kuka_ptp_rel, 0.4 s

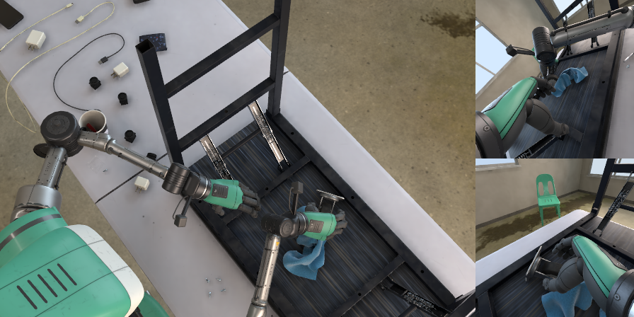R joints 64 12 -39 80 -2 -80 104, 742 -107 837, 53 33 -78, 53 -85 0, 60, tips 15 9 124, 21 84 126, 4 84 125, -12 85 122, -28 87 109. L joints 95 52 -81 119 61 -47 31, 538 26 880, 19 -18 -97, -69 68 -26, 80, tips 15 0 125, 21 -94 125, 4 -95 125, -12 -95 121, -27 -93 108. Torso joints 146. Camera 247 -386 2340, 24 33 -91, 79 -61 -2

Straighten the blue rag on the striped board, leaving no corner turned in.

R: PTP_REL {A1 1.19, A2 -2.02, A3 -1.68, A4 -6.96, A5 -0.11, A6 4.44, A7 1.86}
L: PTP_REL {A1 0.04, A2 0.00, A3 0.02, A4 0.04, A5 0.00, A6 -0.05, A7 0.03}
L: GRIP(80.2)
